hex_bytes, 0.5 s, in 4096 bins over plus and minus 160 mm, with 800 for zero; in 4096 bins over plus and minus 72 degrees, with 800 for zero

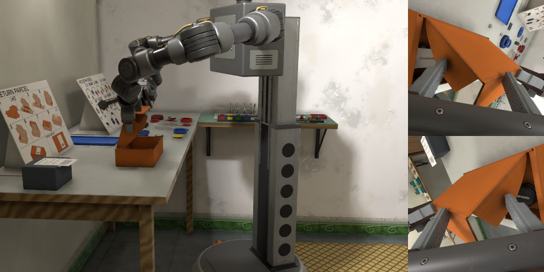R -258 287 1714, -19 63 -76, 15 78 61, 83. L -269 287 1565, -10 63 77, -8 -77 63, 83. Base. Camera 459, 0 22 98, 100 0 0

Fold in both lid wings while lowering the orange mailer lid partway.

7FD7EA7ED80C80180140280D80B7E27FB8067FF415800800800
